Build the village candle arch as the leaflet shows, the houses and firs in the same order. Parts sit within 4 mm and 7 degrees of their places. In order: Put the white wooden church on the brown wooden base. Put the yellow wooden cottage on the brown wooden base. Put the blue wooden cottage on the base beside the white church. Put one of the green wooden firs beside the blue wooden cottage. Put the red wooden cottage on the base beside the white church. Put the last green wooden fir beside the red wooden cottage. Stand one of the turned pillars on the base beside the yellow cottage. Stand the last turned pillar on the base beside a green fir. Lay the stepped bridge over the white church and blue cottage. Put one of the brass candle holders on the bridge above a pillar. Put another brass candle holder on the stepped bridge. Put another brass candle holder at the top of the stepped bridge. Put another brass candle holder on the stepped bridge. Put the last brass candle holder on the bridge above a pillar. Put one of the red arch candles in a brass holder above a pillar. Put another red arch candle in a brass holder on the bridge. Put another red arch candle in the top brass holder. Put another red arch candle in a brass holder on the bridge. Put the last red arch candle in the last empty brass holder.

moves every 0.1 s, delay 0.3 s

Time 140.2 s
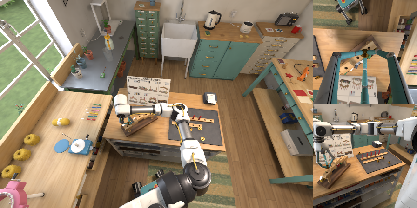C556 R448744368500600500416500554014t500486699i512507700m488507699e543683356

R501503499
hold
hold
hold
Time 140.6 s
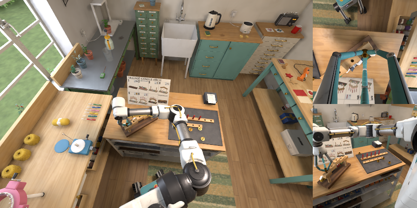C556 R445749368500600500415499553014t500486699i512507700m488507699e539686355

hold
hold
R502500499
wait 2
R502501499
R502503498499499502500
R503505498
R503505498
R503506499500500501500
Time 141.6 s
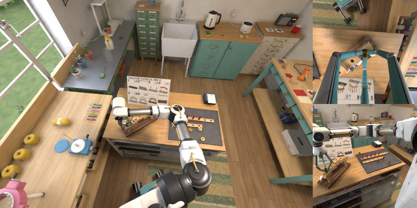C556 R445749368499600500415499553014t500486699i512507700m488507699e539686355

R502507499
R501508499e493500499
R501508499e493499499
R502508499
